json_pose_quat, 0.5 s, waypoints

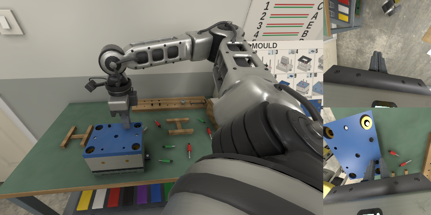R 378 -266 139, 0 0 -100, 66 -75 0, 15. L 336 260 222, 1 0 -100, -71 70 -1, 0. Base. Head -54 36. Camera 91 -71 444, 47 -65 -59, -81 -59 0
{"right": {"position": [0.378, -0.266, 0.139], "rotation": [0.000, 0.935, 0.355, -0.002], "gripper": 0.015}, "left": {"position": [0.336, 0.260, 0.222], "rotation": [0.003, -0.387, 0.922, -0.002], "gripper": 0.000}, "base": [0.000, 0.000, 0.000], "head": [-0.942, 0.636]}

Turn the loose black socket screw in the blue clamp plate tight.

{"right": {"position": [0.378, -0.267, 0.139], "rotation": [-0.002, 0.936, 0.351, 0.001], "gripper": 0.000}, "left": {"gripper": 0.005}, "head": [-0.932, 0.636]}
